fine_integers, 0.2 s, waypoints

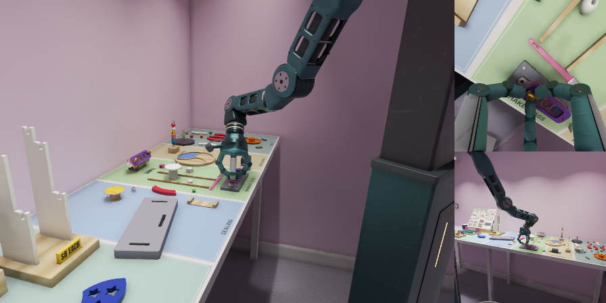R 426 34 30, 1 0 -100, 75 -66 1, 18, tips 0 -17 136, 15 9 136, -15 8 136. Base. Camera -318 661 428, 74 -60 -30, -62 -78 3
42648,3379,2986,28552,12908,185,1797,0,-1750,13593,1514,874,13632,-1461,843,13617,0,0,0

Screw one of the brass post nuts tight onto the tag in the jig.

42630,3396,2974,24628,19443,204,1812,0,-1701,13577,1462,858,13594,-1453,824,13587,0,0,1
